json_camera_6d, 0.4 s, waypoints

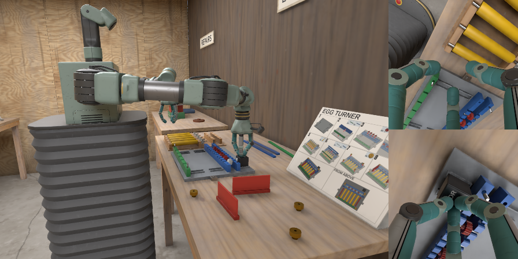R 205 101 1032, 3 98 21, -97 8 -22, 4, tips 0 -9 146, 9 6 146, -8 6 146. L -133 -51 1332, 2 98 21, 26 -20 94, 39, tips 0 27 146, 24 -14 147, -24 -14 146. Base. Camera 387, -2 -98 -21
{"right": {"position": [0.205, 0.101, 1.032], "rotation": [0.230, 0.198, -0.953, -0.973, 0.079, -0.219], "gripper": 0.004, "thumb": [0.000, -0.009, 0.146], "index": [0.009, 0.006, 0.146], "middle": [-0.008, 0.006, 0.146]}, "left": {"position": [-0.133, -0.051, 1.332], "rotation": [-0.966, -0.032, 0.257, 0.258, -0.205, 0.944], "gripper": 0.039, "thumb": [0.000, 0.027, 0.146], "index": [0.024, -0.014, 0.147], "middle": [-0.024, -0.014, 0.146]}, "base": [0.000, 0.000, 0.000]}

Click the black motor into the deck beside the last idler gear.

{"right": {"position": [0.205, 0.099, 1.031], "rotation": [0.234, 0.192, -0.953, -0.972, 0.074, -0.224], "gripper": 0.005, "thumb": [0.000, -0.012, 0.148], "index": [0.010, 0.003, 0.148], "middle": [-0.009, 0.004, 0.148]}, "left": {"position": [-0.131, -0.051, 1.333], "rotation": [-0.966, -0.034, 0.256, 0.257, -0.204, 0.944], "gripper": 0.038, "thumb": [0.000, 0.027, 0.146], "index": [0.024, -0.013, 0.147], "middle": [-0.024, -0.014, 0.146]}, "base": [0.000, -0.001, 0.001]}
